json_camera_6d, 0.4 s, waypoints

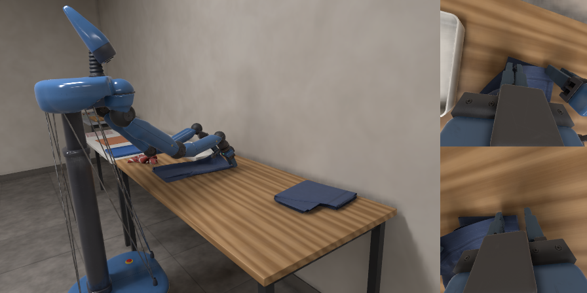R 82 112 1996, 39 75 53, 52 30 -80, 42. L -15 38 2090, 61 68 40, 51 4 -86, 7. Base. Camera 628, -5 -97 -24
{"right": {"position": [0.082, 0.112, 1.996], "rotation": [0.760, -0.589, 0.276, 0.522, 0.299, -0.799], "gripper": 0.042}, "left": {"position": [-0.015, 0.038, 2.090], "rotation": [0.605, -0.728, 0.322, 0.509, 0.044, -0.859], "gripper": 0.007}, "base": [0.000, 0.000, 0.000]}

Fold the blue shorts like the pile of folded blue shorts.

{"right": {"position": [0.086, 0.090, 1.980], "rotation": [0.761, -0.587, 0.276, 0.521, 0.299, -0.800], "gripper": 0.042}, "left": {"position": [-0.016, 0.034, 2.083], "rotation": [0.600, -0.735, 0.315, 0.508, 0.045, -0.860], "gripper": 0.008}, "base": [0.000, 0.000, 0.000]}
